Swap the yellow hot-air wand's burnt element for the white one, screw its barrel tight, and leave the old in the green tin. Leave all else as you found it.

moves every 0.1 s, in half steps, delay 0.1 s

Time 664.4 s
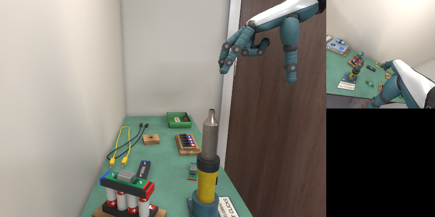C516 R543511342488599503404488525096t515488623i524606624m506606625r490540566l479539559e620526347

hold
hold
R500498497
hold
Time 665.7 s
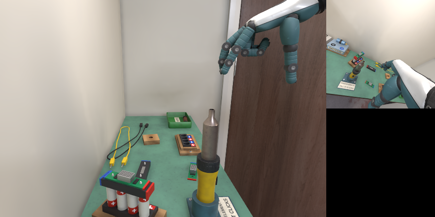C516 R542511341488599503404488524096t515488623i524606624m506606625r490540566l479539559e620526346

hold
hold
hold
hold
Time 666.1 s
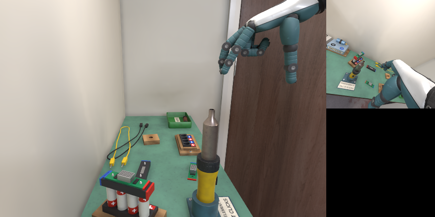C516 R543511341488599503404488524096t515488623i524606624m506606625r490540566l479539559e620526346

hold
hold
hold
hold
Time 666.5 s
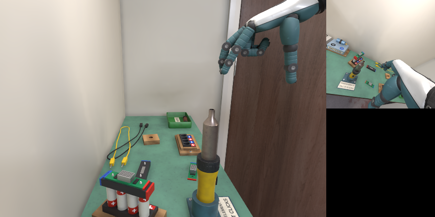C516 R543511341488599503404488524096t515488623i524606624m506606625r490540566l479539559e620526346

done
